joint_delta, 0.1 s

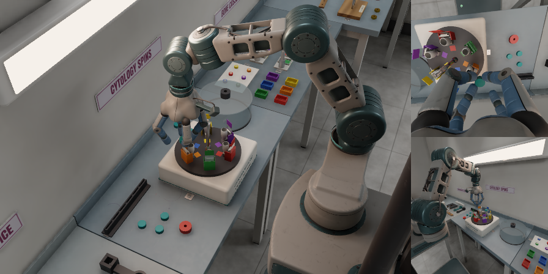R joints 86 -105 29 85 1 66 -22, 485 -29 197, 1 0 -100, 77 64 1, 45, tips 0 -20 158, 20 0 157, 0 44 157, -19 0 157. Torso joints 595. Base. Camera 25 736 1055, 33 -64 -69, -89 -45 -1

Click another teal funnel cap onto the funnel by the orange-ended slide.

R536503507513490486476500t500500500i498500499m500500500r502500499 T497 B500500500
